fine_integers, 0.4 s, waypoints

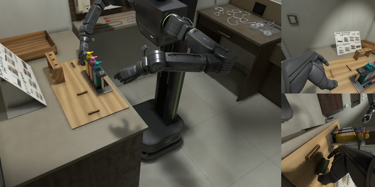R 466 -247 836, 57 0 -82, 0 100 0, 35, tips 13 7 105, 13 72 106, 5 36 62, -9 34 55, -18 33 50. L 440 294 1058, 0 -66 -75, -100 0 0, 31, tips 13 -9 105, 13 -70 106, 5 -36 62, -8 -34 56, -17 -33 50. Base. Camera 818 1045 1698, -41 -63 -66, -86 51 4
46637,-24745,83610,-52,25389,-2,3507,1309,663,10466,1291,7214,10571,542,3645,6244,-863,3390,5521,-1779,3318,5018,43998,29356,105826,18088,-17982,6731,3133,1269,-907,10456,1262,-6963,10555,513,-3638,6200,-801,-3383,5560,-1749,-3306,5007,0,0,0

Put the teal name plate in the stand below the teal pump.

46602,-24759,83548,-56,25384,-19,2587,1300,1314,10464,1294,6464,10571,543,3645,6255,-870,3397,5492,-1821,3324,4934,43986,29359,105830,18087,-17981,6733,3136,1262,-936,10454,1265,-6979,10556,514,-3652,6195,-807,-3382,5569,-1816,-3318,4940,1,-2,-2
